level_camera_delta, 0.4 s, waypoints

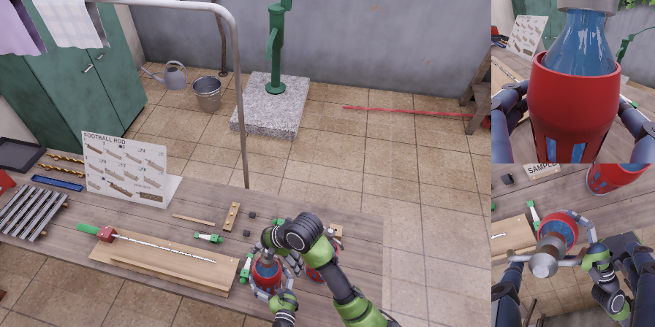R 42 921 398, 2 100 -1, 90 -2 -44, 126, tips 0 -75 146, 12 74 146, -12 74 147. L 17 1068 415, -39 16 91, 92 0 39, 94, tips 0 55 145, 12 -56 146, -12 -56 146. Base. Camera 1217, -4 76 65, 100 5 0

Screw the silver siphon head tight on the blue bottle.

R499501499500501500500t500499499i500500500m500500500 L500501501500500500485t500462496i500530499m500530498 B500500500
